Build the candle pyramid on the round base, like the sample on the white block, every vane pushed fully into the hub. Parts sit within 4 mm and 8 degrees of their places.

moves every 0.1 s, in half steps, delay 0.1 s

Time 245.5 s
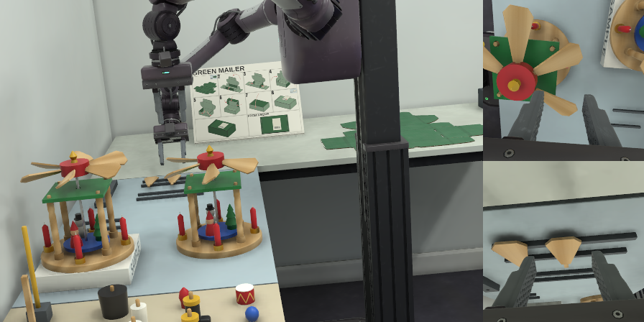C515 R431649813503576436600500504059e490547841 L453582658500600500400500497040e508499611

R504526476501502503500
R504526476
R504520480500500500500
R503514484
R502510488
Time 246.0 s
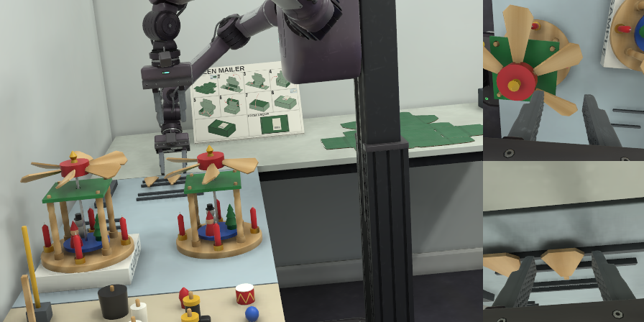C515 R431656808502577436600500503059e490551839 L453582658500600500400500497040e508499611

R502506494
hold
hold
R503498499500500500477
hold
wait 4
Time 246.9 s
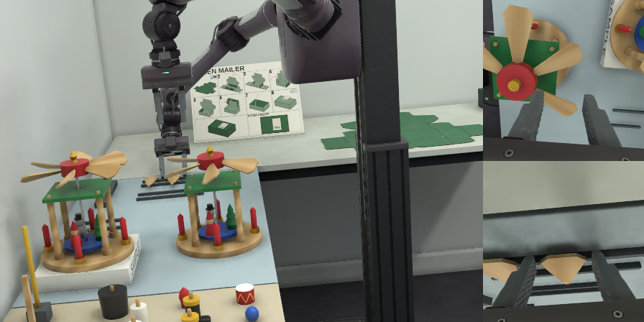C515 R431657807502577436600500503059e490552839 L453582658500600500400500497040e508499611

hold
hold
hold
hold
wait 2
R501482496499500502500
